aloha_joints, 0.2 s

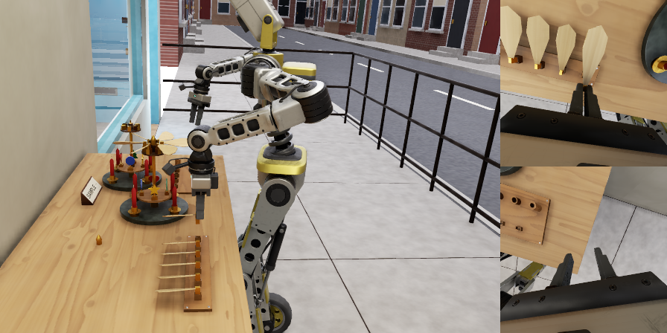R joints 83 80 -96 126 -100 69 4, 359 -289 152, 15 14 -98, 69 -73 0, 40. L joints 89 126 -116 126 -106 68 18, 156 478 91, 1 0 -100, 25 -97 0, 5. Torso joints 464. Base. Camera -89 1555 610, 10 -94 -33, -99 -13 5
[1.551, 2.203, -2.025, 2.205, -1.857, 1.185, 0.311, 0.04, 1.452, 1.398, -1.678, 2.204, -1.738, 1.197, 0.069, 0.37, 0.464, 0.000, 0.000, 0.000]

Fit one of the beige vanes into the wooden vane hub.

[1.559, 2.275, -1.795, 2.275, -1.721, 1.384, 0.306, 0.00, 1.449, 1.397, -1.681, 2.203, -1.741, 1.193, 0.069, 0.37, 0.465, 0.000, 0.000, 0.000]
